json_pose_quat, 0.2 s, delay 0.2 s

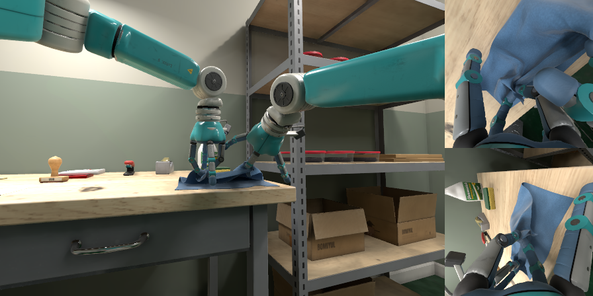R 631 212 962, 54 60 -59, -79 10 -61, 0, tips 0 -4 124, 100 0 105, 0 9 125, -75 0 122. L 565 300 937, 14 9 -99, 64 -77 2, 0, tips 0 1 121, 78 0 121, 0 -11 121, -78 0 121. Camera 157 42 975, 88 47 5, 47 -88 0
{"right": {"position": [0.631, 0.212, 0.962], "rotation": [0.451, -0.670, 0.590, -0.003], "gripper": 0.000, "thumb": [0.000, -0.004, 0.124], "index": [0.100, 0.000, 0.105], "middle": [0.000, 0.009, 0.125], "ring": [-0.075, 0.000, 0.122]}, "left": {"position": [0.565, 0.300, 0.937], "rotation": [0.020, -0.936, -0.340, -0.082], "gripper": 0.000, "thumb": [0.000, 0.001, 0.121], "index": [0.078, 0.000, 0.121], "middle": [0.000, -0.011, 0.121], "ring": [-0.078, 0.000, 0.121]}}

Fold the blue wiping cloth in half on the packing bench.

{"right": {"position": [0.628, 0.207, 0.955], "rotation": [0.430, -0.614, 0.661, 0.037], "thumb": [0.000, 0.012, 0.114], "index": [0.101, 0.000, 0.104], "middle": [0.000, -0.014, 0.111]}, "left": {"position": [0.565, 0.297, 0.934], "rotation": [0.019, -0.937, -0.341, -0.078], "thumb": [0.000, -0.018, 0.105], "middle": [0.000, 0.020, 0.097]}}
